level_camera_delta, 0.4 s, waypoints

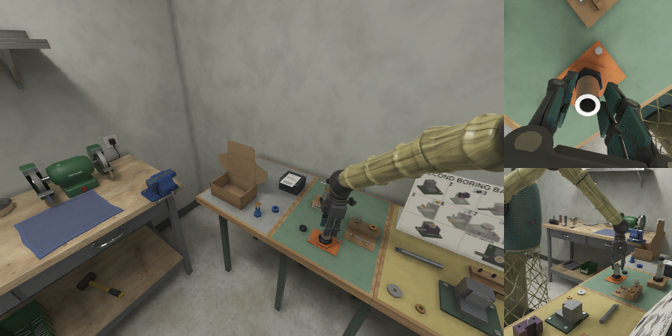R 316 636 573, -1 100 0, -7 0 -100, 40. Camera 723, 0 52 85, 100 0 0

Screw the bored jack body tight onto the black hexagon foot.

R498499500499455499500
